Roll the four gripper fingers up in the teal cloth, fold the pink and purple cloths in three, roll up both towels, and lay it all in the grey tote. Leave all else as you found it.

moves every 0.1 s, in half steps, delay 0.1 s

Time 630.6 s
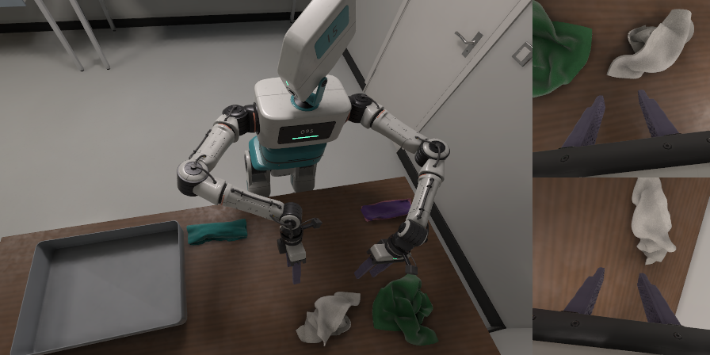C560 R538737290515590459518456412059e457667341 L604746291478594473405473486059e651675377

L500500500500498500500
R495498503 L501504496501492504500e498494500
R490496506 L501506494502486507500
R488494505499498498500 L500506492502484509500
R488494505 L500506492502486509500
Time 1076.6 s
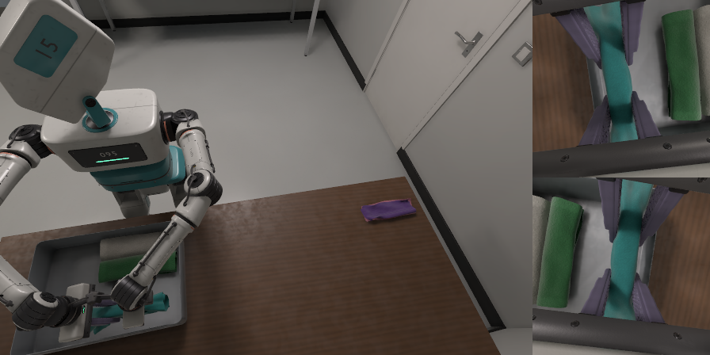C560 R398741259524597505520500402033e322670301 L414741262477597495480500598031e466666331

R498534500 L498536500e499516496
R500536500 L500536500e499514496
R500534502 L500536500
R500532502 L500532500
R499530506 L499530504
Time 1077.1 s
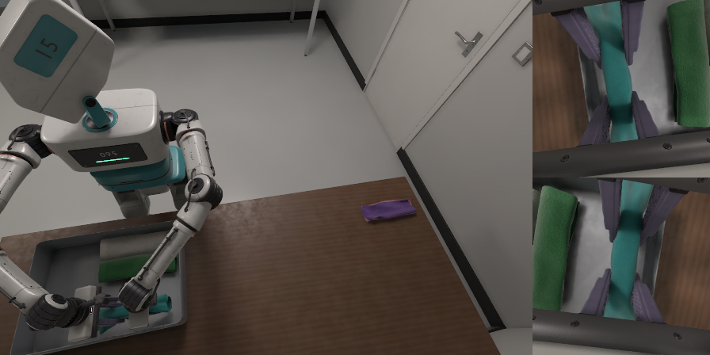C560 R398751259523597505520500402033e322674300 L414751262476597495480500598031e466670330

R497526512502500500500 L498528510502498500500
R497526522 L495526519
R495526528504500501500 L496526526502500500500
R495524530504500499500 L495524530504500501500
R495524530504500499500 L495524530504498501500
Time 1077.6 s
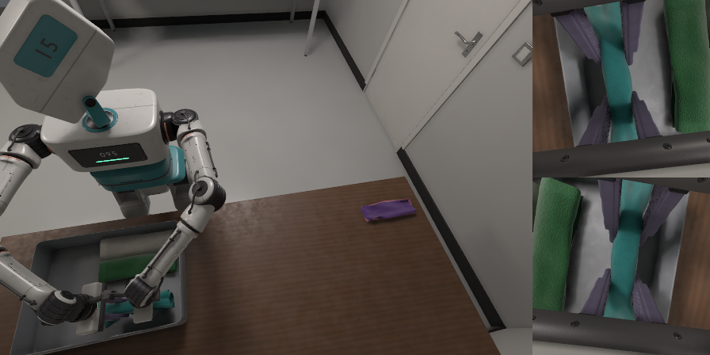C560 R397758264523597507520502402033e319678300 L413758268476597497480498598031e469673331

R492524531506500501500 L493526529504498501500
R492524531 L495526530504500501500e506502501
R494524532504500501500e492502500 L495524530504500501500
R494522533504500499500 L494522532
R492518531504500501500 L493520529502500500500
